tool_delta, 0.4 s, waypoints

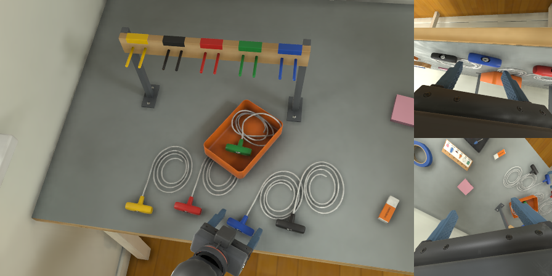R 336 583 438, 0 100 0, -76 0 -65, 110. L -14 923 247, 40 61 68, -86 0 51, 80. Camera 958, -8 89 45, 100 9 0

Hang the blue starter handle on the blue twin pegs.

R501501500500500500500 L514500511501501501500
